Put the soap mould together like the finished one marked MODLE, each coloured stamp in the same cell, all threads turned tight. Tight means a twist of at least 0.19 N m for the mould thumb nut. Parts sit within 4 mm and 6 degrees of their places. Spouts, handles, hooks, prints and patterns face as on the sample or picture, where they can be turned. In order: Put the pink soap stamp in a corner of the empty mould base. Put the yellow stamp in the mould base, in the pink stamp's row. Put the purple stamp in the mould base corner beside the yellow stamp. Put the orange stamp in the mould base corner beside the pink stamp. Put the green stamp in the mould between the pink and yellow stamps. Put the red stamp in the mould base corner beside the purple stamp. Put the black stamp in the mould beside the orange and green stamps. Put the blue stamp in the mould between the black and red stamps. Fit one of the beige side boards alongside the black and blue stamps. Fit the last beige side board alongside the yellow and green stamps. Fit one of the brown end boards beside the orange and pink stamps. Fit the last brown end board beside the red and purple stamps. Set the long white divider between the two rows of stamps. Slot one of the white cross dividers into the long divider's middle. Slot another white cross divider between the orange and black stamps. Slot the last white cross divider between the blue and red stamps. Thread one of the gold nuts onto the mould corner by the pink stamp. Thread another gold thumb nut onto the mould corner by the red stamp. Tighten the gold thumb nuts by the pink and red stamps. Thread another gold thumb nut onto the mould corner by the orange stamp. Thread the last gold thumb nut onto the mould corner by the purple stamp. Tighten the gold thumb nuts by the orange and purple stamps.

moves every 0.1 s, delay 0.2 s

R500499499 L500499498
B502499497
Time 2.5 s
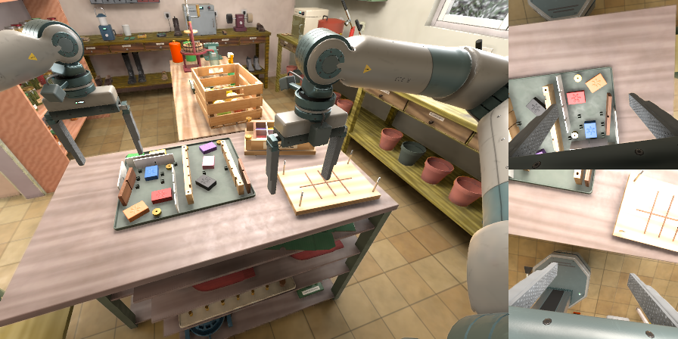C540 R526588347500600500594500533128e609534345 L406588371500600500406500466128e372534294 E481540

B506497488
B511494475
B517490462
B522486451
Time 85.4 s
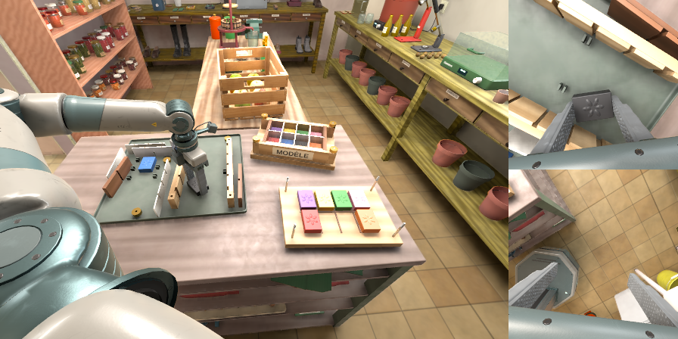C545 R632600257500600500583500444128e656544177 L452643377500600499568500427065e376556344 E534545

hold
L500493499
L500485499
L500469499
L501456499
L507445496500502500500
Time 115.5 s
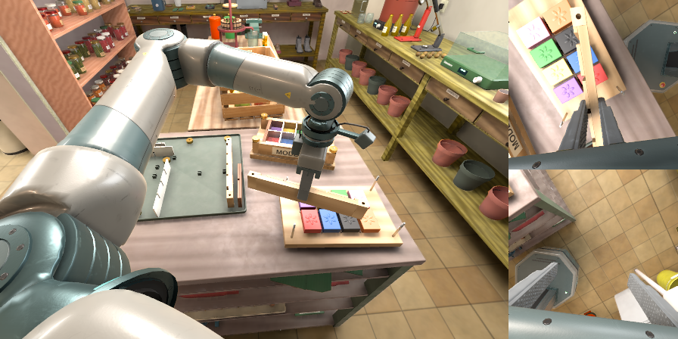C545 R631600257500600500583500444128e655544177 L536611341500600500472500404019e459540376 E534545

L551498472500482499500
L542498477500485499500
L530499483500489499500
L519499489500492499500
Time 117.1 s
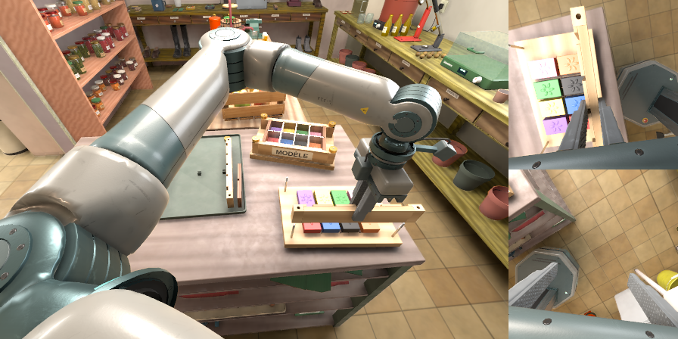C545 R631600257500600500583500444128e655544177 L559611329500600500501500400019e485539371 E534545

L498503500500499500500
L498508499
L497512499
L498512499
L499510499
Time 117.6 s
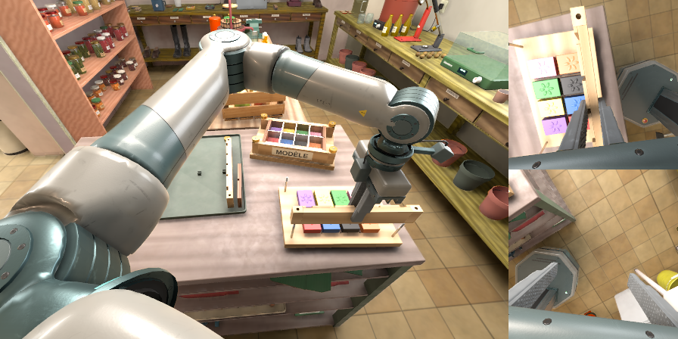C545 R631600257500600500583500444128e655544177 L559614329500600500502500400019e485540371 E534545

L499508499
L499505499
hold
hold
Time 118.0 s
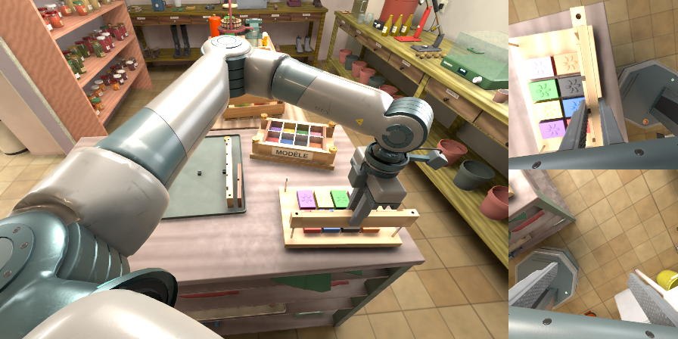C545 R631600257500600500583500444128e655544177 L559617329500600500502500400019e485542371 E534545

hold
L498502500
L498505500
L498508500
L499508500
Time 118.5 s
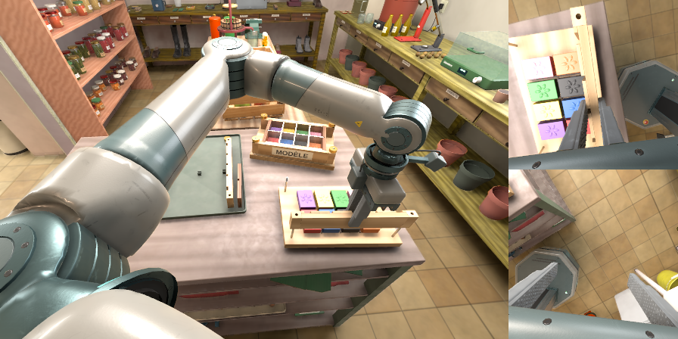C545 R631600257500600500583500444128e655544177 L559619329500600500501500400019e485543371 E534545

L499507500
L499506500
hold
hold
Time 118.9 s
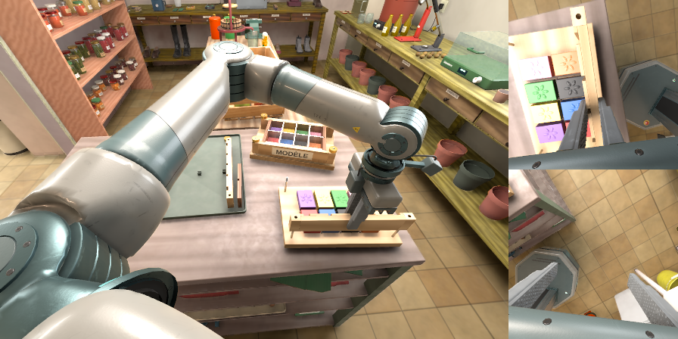C545 R631600257500600500583500444128e655544177 L559621329500600500502500400019e485545371 E534545

hold
hold
L498505499e500500500
L498511499
L499517499
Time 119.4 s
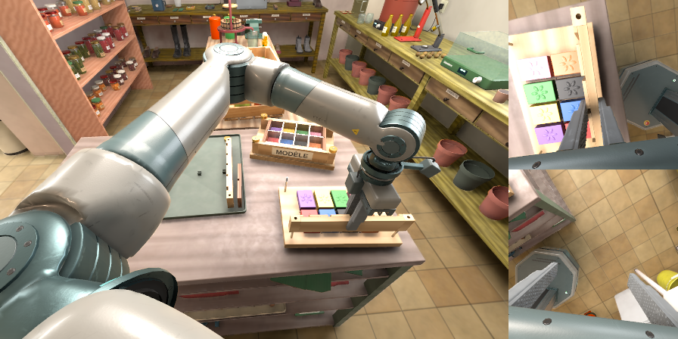C545 R631600257500600500583500444128e655544177 L559622329500600500502500400019e485545371 E534545

L499520500
L499520500
L498518499
L499514499
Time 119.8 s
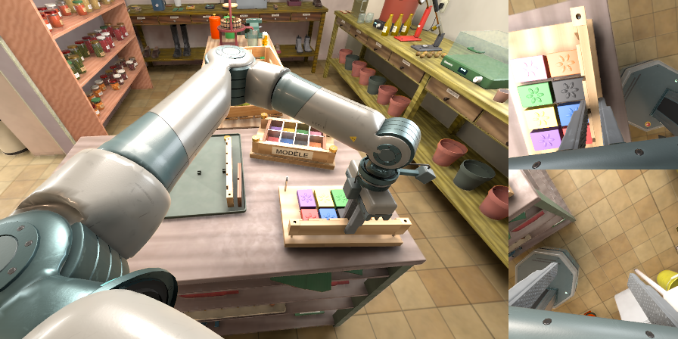C545 R631599257500600500583500444128e655544177 L559628329500600500502500400019e486548371 E534545

L498511499
L499506500
L499502500
hold
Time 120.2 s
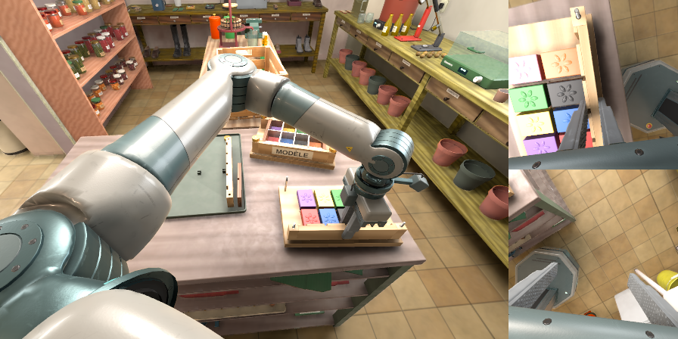C545 R631599257500600500583500444128e655544177 L559632329500600500501500400019e486551371 E534545

hold
L498502500500500500510
L498502500500500500509
hold
hold
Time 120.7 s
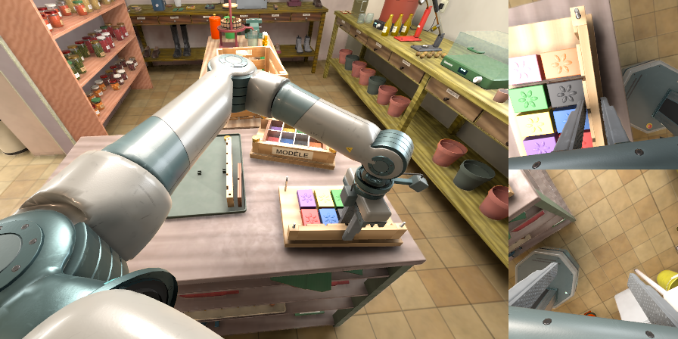C545 R631599257500600500583500444128e655544177 L559633329500600500501500400028e486551371 E534545

L499495499
L499490499
L498478501500501500500
L495465503500503500500
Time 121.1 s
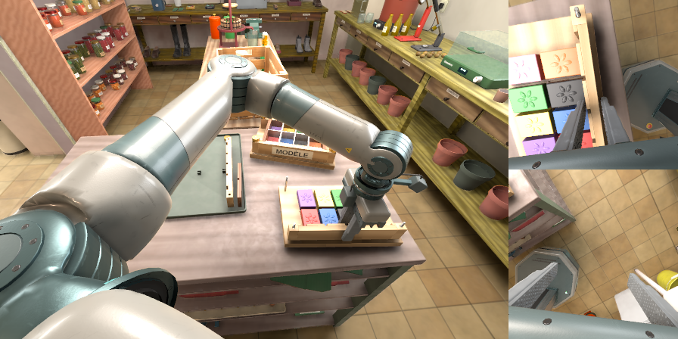C545 R631599257500600500583500444128e655544177 L559632329500600500502500400028e486551371 E534545

L488460509500507500500
L479464516500512500500
L468475525500516500500
L459485532500519500500
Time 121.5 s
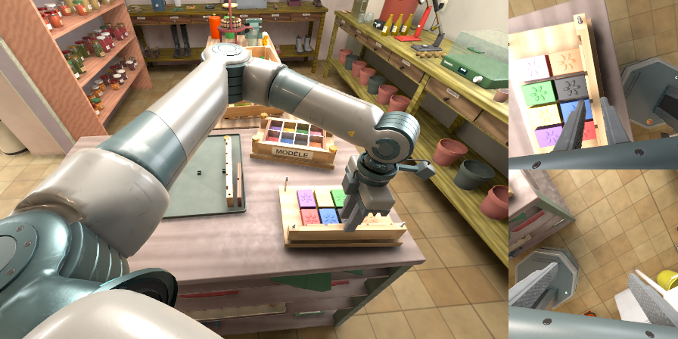C545 R631599257500600500583500444128e655544177 L555619332500600500493500400028e482544372 E534545

L454492537500521500500e442496511
L452497539500523500500
L453498539500524500508
L453499538500524501500
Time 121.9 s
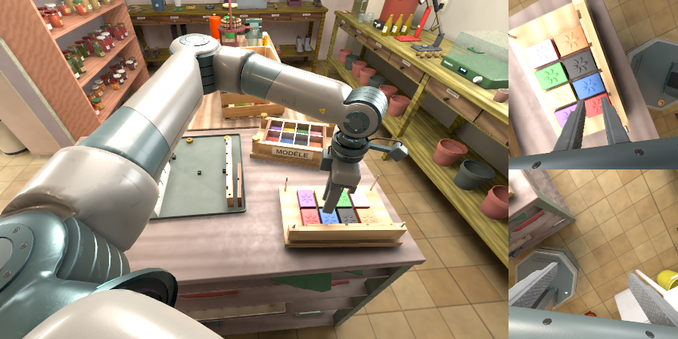C545 R631600257500600500583500444128e655544177 L542617342501600500472500404028e464542375 E534545

L453499538500523501500
L453500538500523501500
L453500538500523500500e448502495
L454500537500524500500
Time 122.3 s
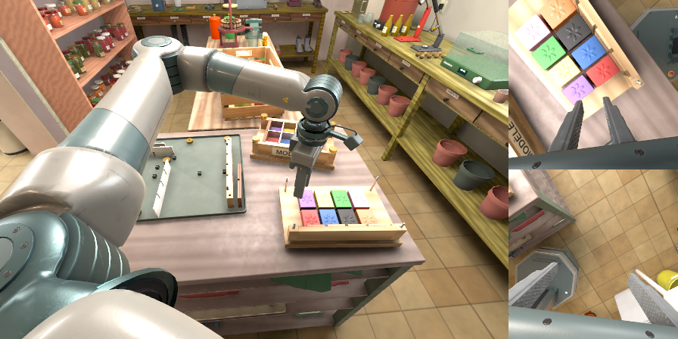C545 R631600257500600500583500444128e655544176 L526617357500600499445500417036e445544376 E534545

L454499537500524500500
L454498538501524500500
L454499538501524500500
L453499538501524501500e457502488
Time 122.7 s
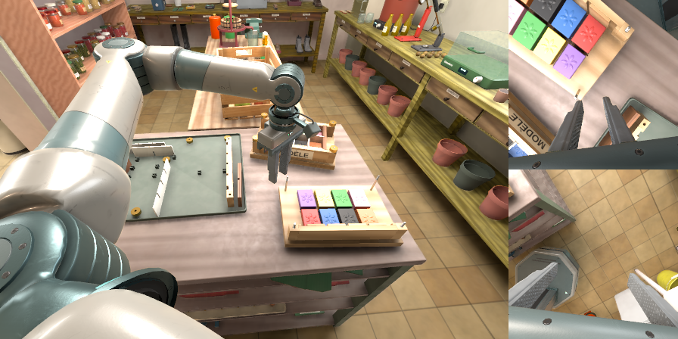C545 R631599257500600500583500444128e655544177 L511617369501600499424500435036e427544373 E534545

L453499538500524501500e460500487
L454499538500523501500
L454500538500523500500
L453501538501523500500
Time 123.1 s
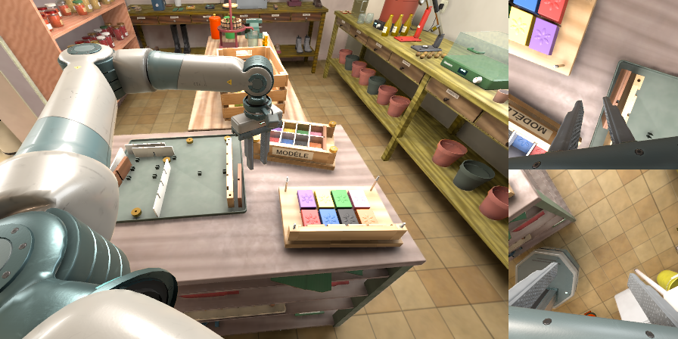C545 R631600257500600500583500444128e656544177 L497617380500600499411500454036e413545369 E534545

L454504537501523500500
L459508533501521500500
L468515526501517501500
L477523518501512501500
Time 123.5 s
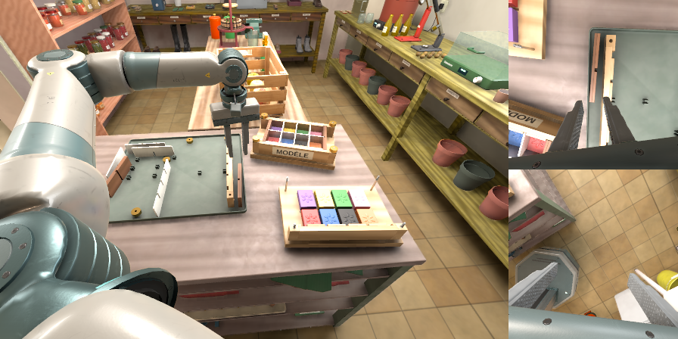C545 R631599257500600500583500444128e656544177 L483618393501600499402500479036e403547364 E534545

L486525510501508501500
L493522505
L497514501500502500500
L499507500
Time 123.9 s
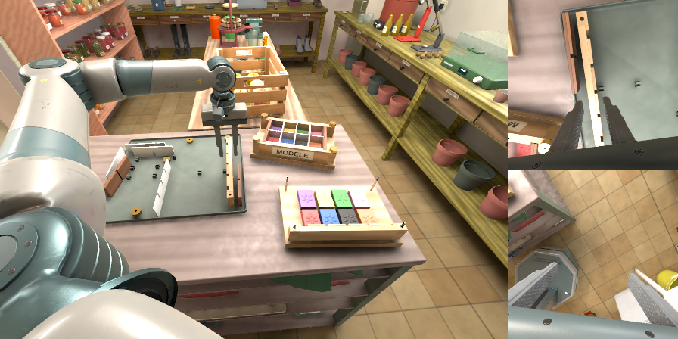C545 R631599257500600500583500444128e656544177 L477626398500600500400500490036e400550363 E534545

hold
hold
hold
hold
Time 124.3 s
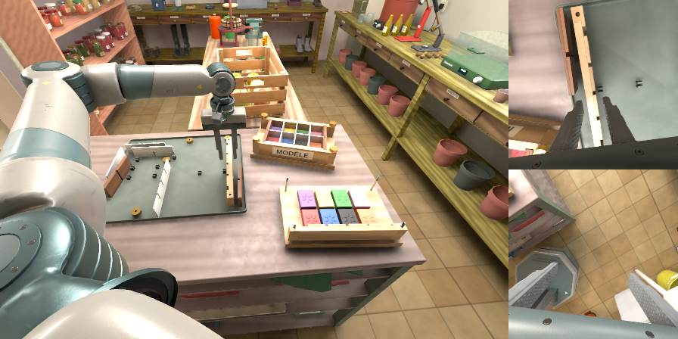C545 R631599257500600500583500444128e656544177 L477628398500600500400500491036e400551363 E534545

hold
L500499499
L501499498
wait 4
L500504499e503498501
L500510499
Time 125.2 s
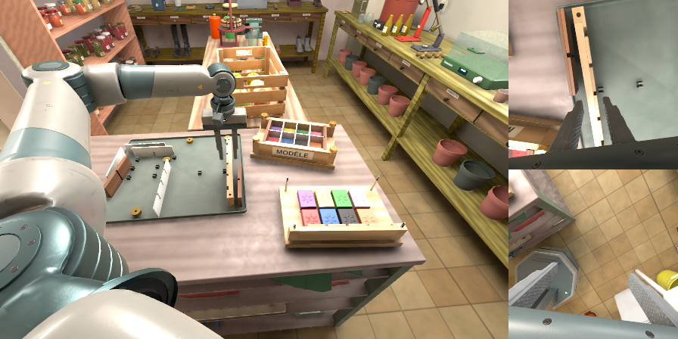C545 R631599257500600500583500444128e656544177 L477628398500600500400500491036e400551363 E534545

L500518499
L500523499
L500522499
L500517499
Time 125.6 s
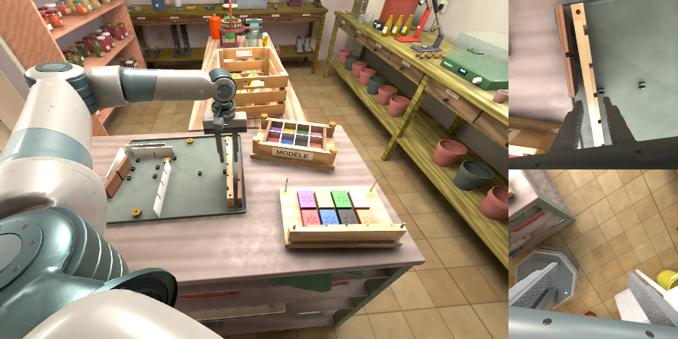C545 R631600257500600500583500444128e656544177 L477633398500600500400500491036e401552363 E534545

L500509499
hold
hold
L499500499500500500464
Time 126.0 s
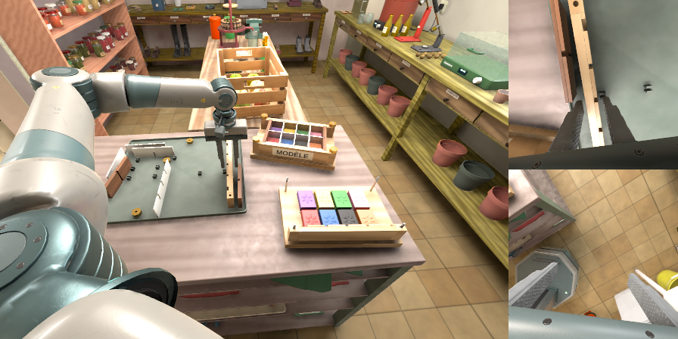C545 R631600257500600500583500444128e656544176 L477638397500600500400500491036e401554363 E534545

hold
hold
hold
hold
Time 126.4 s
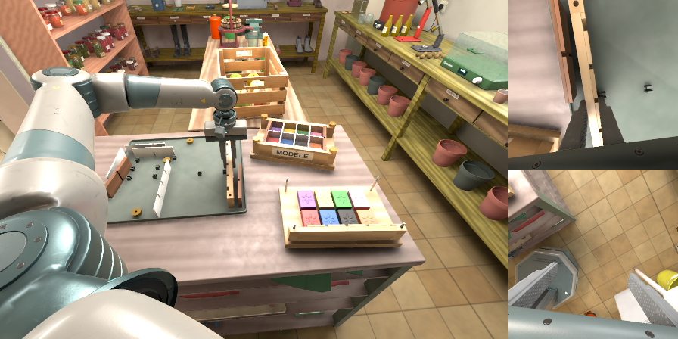C545 R631600257500600500583500444128e656544177 L477638397500600500400500491019e401554363 E534545

hold
L499493499
L499485499
L500469499
L501455499500499500500
L506445497500497500500
L513444494500493500500e508481504
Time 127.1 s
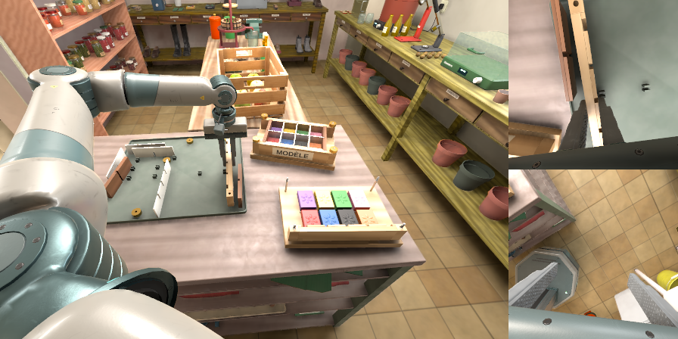C545 R631600257500600500583500444128e656544176 L477633397500600500400500491019e400552363 E534545

L520455492500489500500e514483507
L525468490500485500500e519484509
L530480488500481500500e523491511
L535485486500478500500e529493513
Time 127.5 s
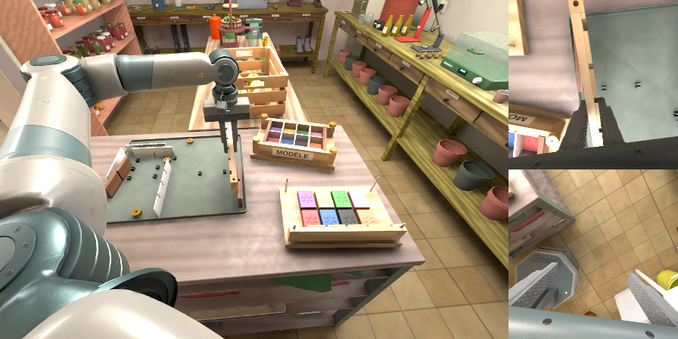C545 R631600257500600500583500444128e656544177 L483615396500600500402500480019e403546365 E534545

L541489484500477500500e535495515
L546493482500477500500e538493515
L547496481500477499500
L546498481500477499500
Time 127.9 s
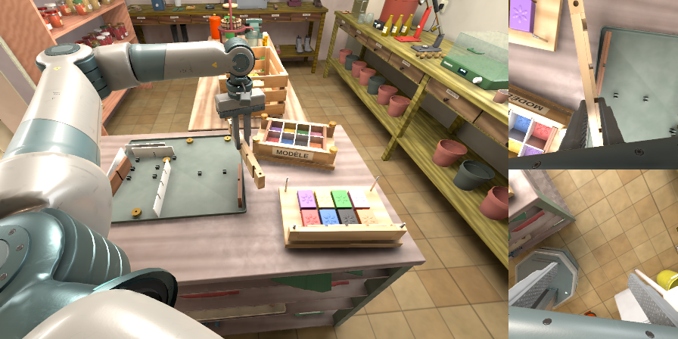C545 R631600257500600500583500444128e656544176 L493612392500600500409500459019e413544369 E534545

L544498482500477499500
L543498483500476499500
L543498483500476500500
L543498483500476500500
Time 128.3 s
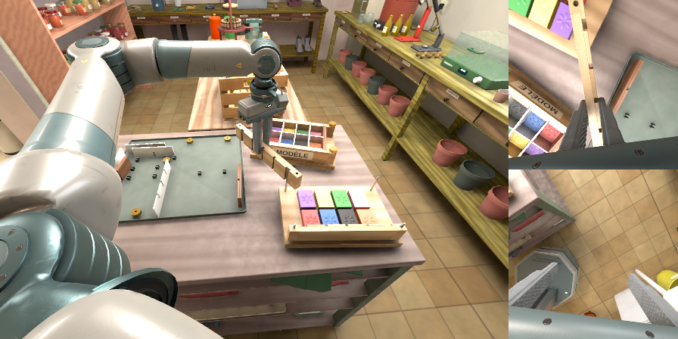C545 R631600257500600500583500444128e656544176 L510611385500600500425500433019e426542373 E534545

L543499483500477500500e545496507
L542499483500477499500e543495505
L542499483500477499500
L542498484500476499500
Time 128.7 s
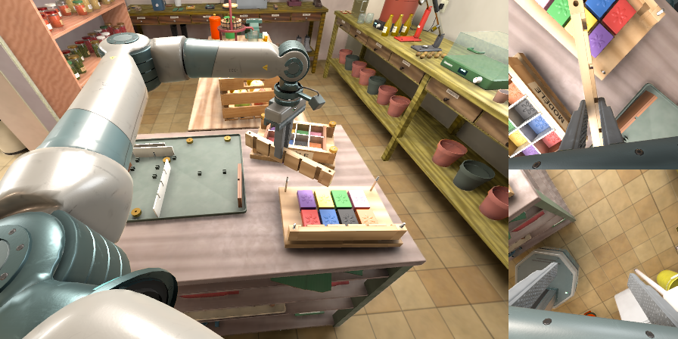C545 R631600257500600500583500444128e655544176 L523611381499600500443500418019e440541375 E534545

L542498484500476499500
L542498484500477499500
L541499483500478500500
L540499484500479500500
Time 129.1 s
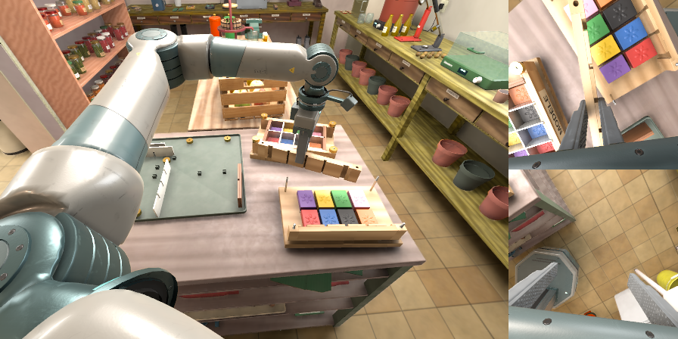C545 R631600257500600500583500444128e655544176 L539611375500600500471500404019e454540376 E534545

L535499486500482500500
L528498489501484499500
L520498492501488499500
L512498494500491499500
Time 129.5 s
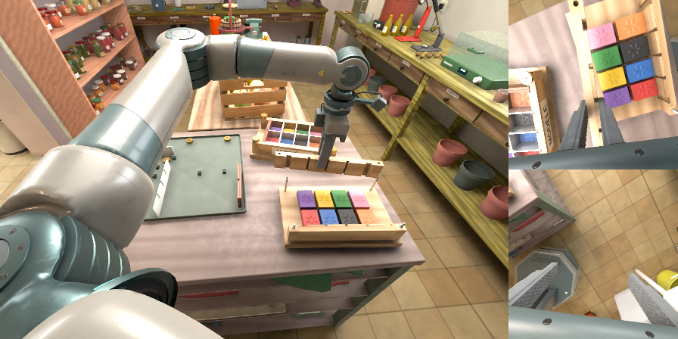C545 R631600257500600500583500444128e655544176 L551611370499600500493500400019e466540375 E534545

L506499497
hold
hold
hold
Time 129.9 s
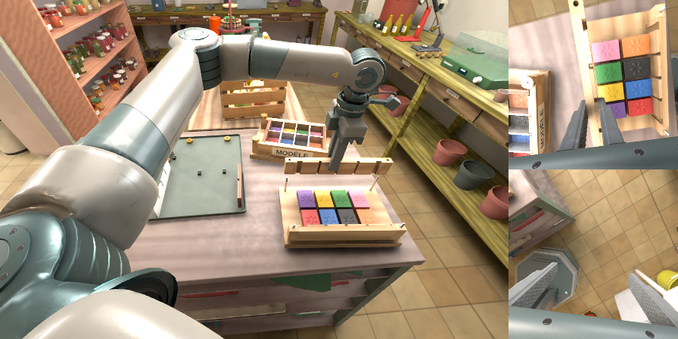C545 R631600257500600500583500444128e655544176 L555611369500600500501500400019e470540374 E534545

hold
hold
L498498499
L497498500
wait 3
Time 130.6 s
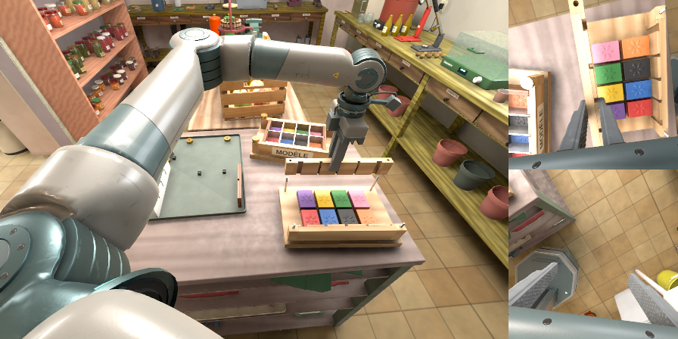C545 R631600257500600500583500444128e655544176 L555611369500600500501500400019e469540374 E534545

hold
L498504499
L498508498
L497512498e502503500
L497511499e503504500
L498510499
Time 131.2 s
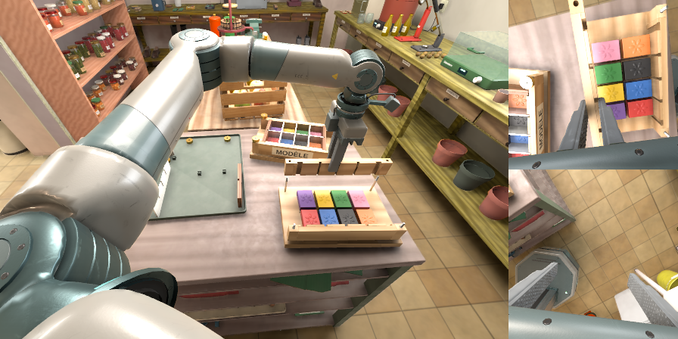C545 R631600257500600500583500444128e655544176 L554614369500600500501500400019e469541375 E534545

L498508499
hold
hold
L499500500
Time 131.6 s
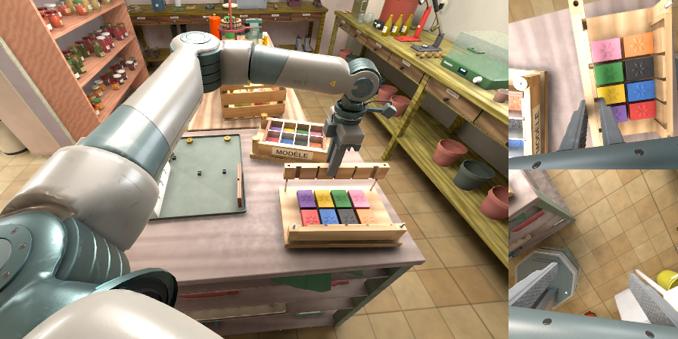C545 R631600257500600500583500444128e655544176 L554617369500600500501500400019e469542375 E534545

hold
hold
hold
L499501499
L499505499501499500500
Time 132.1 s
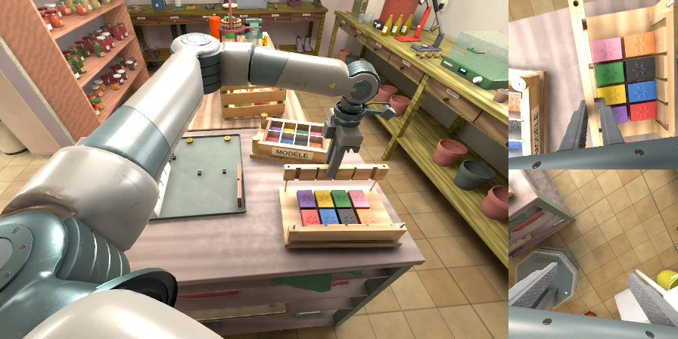C545 R631600257500600500583500444128e655544176 L554617369500600500501500400019e469542375 E534545

L499507499
L499508500
L498507500
L498506500
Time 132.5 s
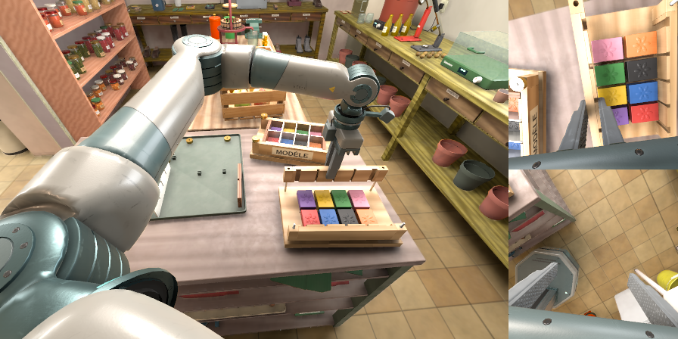C545 R631600257500600500583500444128e655544176 L554619369500600501502501400019e470543375 E534545

L498504500
hold
hold
hold
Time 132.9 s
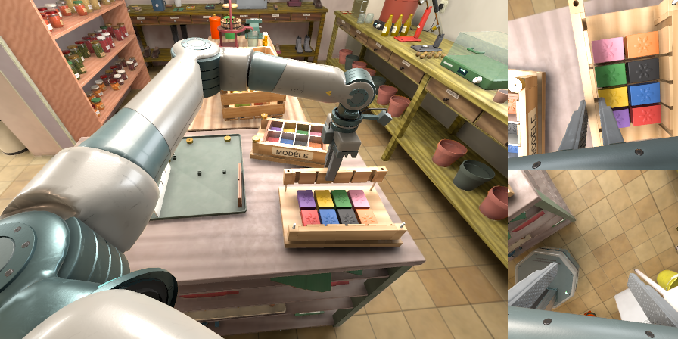C545 R631600257500600500583500444128e655544177 L555621369502600501502500400019e469544375 E534545

L498499499500501502500
L498498499
hold
L498498498
L499497499500501500500
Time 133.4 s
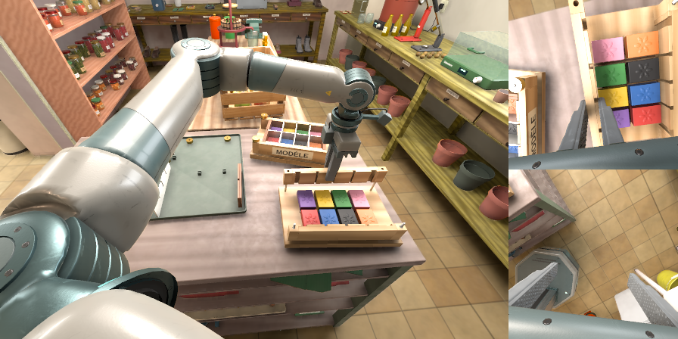C545 R631600257500600500583500444128e655544176 L554621369500600500501500400019e469544375 E534545

hold
hold
L498498500499500500500
L499498500
L499498501500499500500
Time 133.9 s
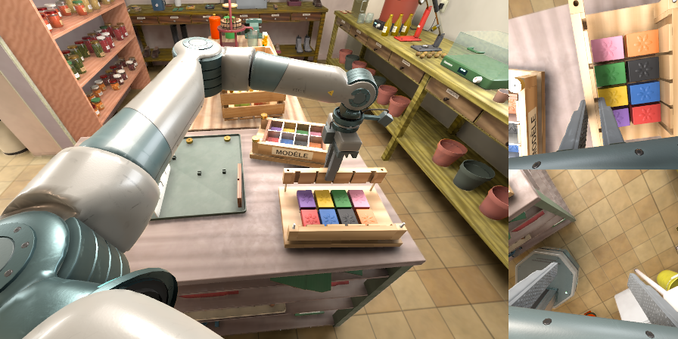C545 R631600257500600500583500444128e655544176 L554621369500600501501501400019e470544375 E534545

hold
hold
L498500500
L498502499500500499500
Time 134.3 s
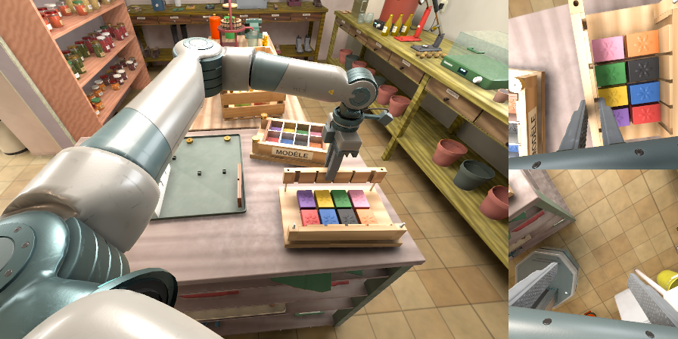C545 R631600257500600500583500444128e655544176 L554620369499600500501500400019e470544375 E534545

hold
hold
hold
L499499499
hold
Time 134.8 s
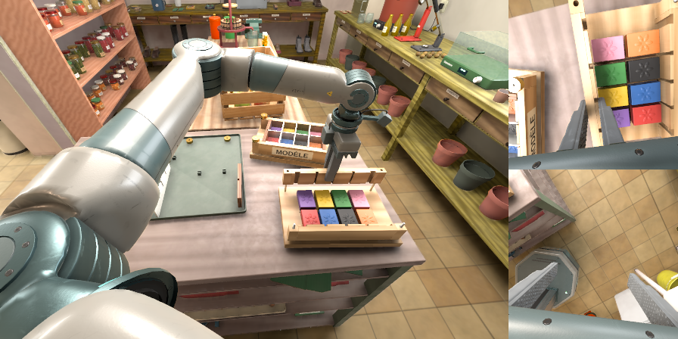C545 R631600257500600500583500444128e655544176 L554621369500600500501500400019e469544375 E534545

hold
L499503500
L499507500
L498511500
L498513500
L498512500
L498510500
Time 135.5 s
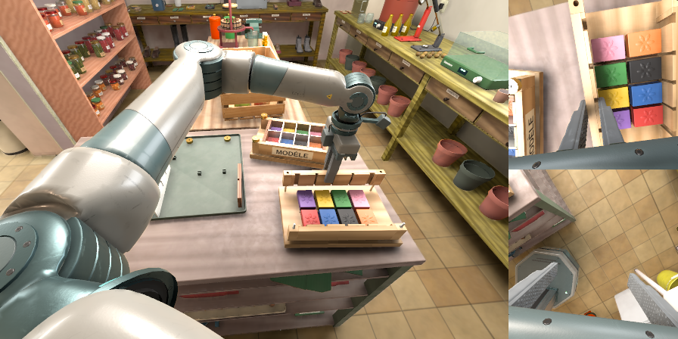C545 R631600257500600500583500444128e655544176 L554625369500600500501500400019e470546375 E534545

L499508500
L499506500
hold
hold
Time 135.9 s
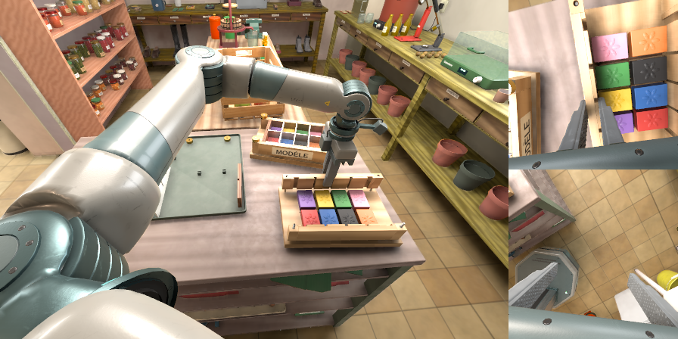C545 R631600257500600500583500444128e655544176 L554628369500600500501500400019e470548375 E534545

hold
hold
L498502499
L498505499
L498508499
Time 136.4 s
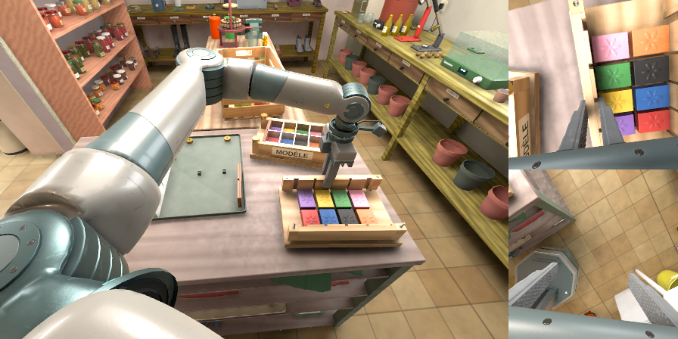C545 R631600257500600500583500444128e655544176 L554629369500600500501500400019e470549375 E534545

L499508500
L499507500
L499505500
hold
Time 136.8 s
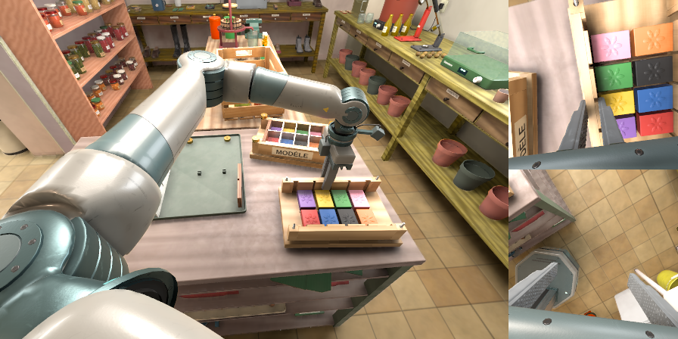C545 R631600257500600500583500444128e655544176 L554632369500600500501500400019e470551375 E534545

hold
L498501499500500500510
L498501500500500500509
L499500500
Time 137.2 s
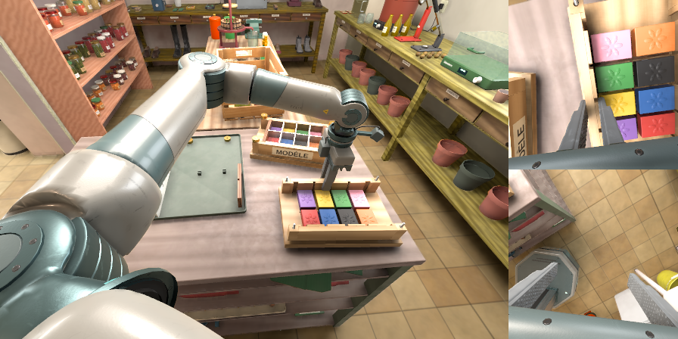C545 R631600257500600500583500444128e655544177 L554632369500600500501500400029e470551375 E534545

L499493500
L498486499500501500500
L493474500500503500500
L486466501500506500500
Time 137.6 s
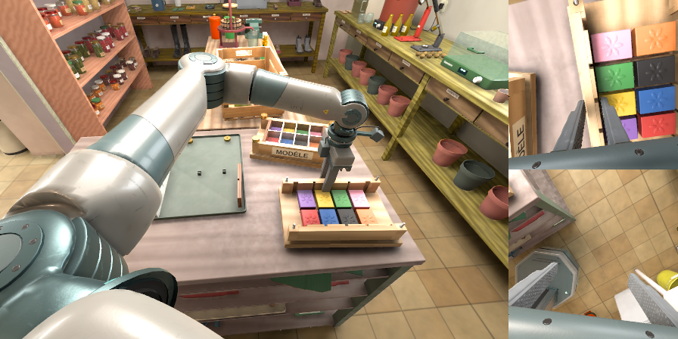C545 R631600257500600500583500444128e655544176 L554631369500600500501500400028e470550375 E534545

L481468502500511500500
L477475502500515500500
L475483501500519500500e477490502
L472488502500521500500e474493502
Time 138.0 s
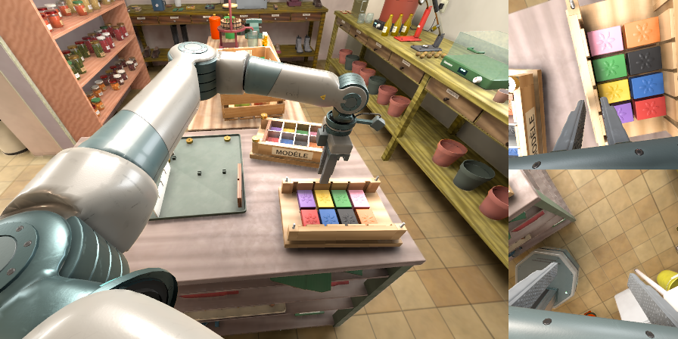C545 R631600257500600500583500444128e655544177 L548621369500600500488500401028e465545376 E534545

L468490502500523500500e473493501
L464492503500524500500
L460494503500524500500
L458495504499524500500
